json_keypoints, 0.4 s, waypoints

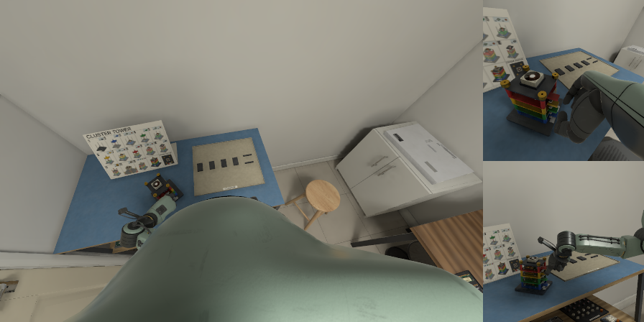R 431 328 109, 38 27 -88, 57 -82 -1, 9, tips 22 36 129, 23 76 131, 8 53 89, -13 48 80. Base. Camera 97 -14 941, 52 -11 -85, -20 -98 0
{"arm": {"points": [385.6, 295.0, 215.1, 423.2, 339.8, 109.4, 439.7, 316.1, 109.1], "thumb": [22.0, 36.4, 128.9], "index": [23.4, 76.2, 130.8], "middle": [8.3, 52.7, 89.1], "ring": [-13.3, 48.5, 79.6]}, "base": [0.0, 0.0, 0.000]}

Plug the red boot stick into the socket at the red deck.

{"arm": {"points": [372.5, 286.3, 228.2, 409.5, 332.0, 122.4, 427.1, 306.6, 122.2], "thumb": [22.0, 34.4, 128.9], "index": [23.4, 78.2, 130.9], "middle": [8.2, 52.7, 89.2], "ring": [-13.3, 48.5, 79.8]}, "base": [0.1, 0.0, 0.000]}
